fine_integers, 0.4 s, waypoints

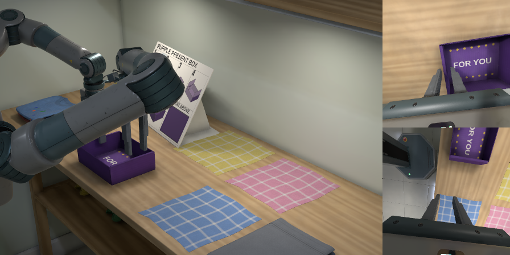R 434 -269 981, -2 0 -100, 99 -13 -2, 40. L 553 74 867, 0 0 -100, -13 -99 0, 28. Base. Camera -564 -1524 1754, 64 65 -41, 71 -71 -3
43439,-26888,98141,-23487,-20566,242,3967,55302,7413,86663,-31341,2111,-14,2837,0,0,0

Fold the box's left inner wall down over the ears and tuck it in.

43453,-26910,98142,-23487,-20566,235,3967,55022,5597,87944,-31336,2109,12,2837,0,-1,0
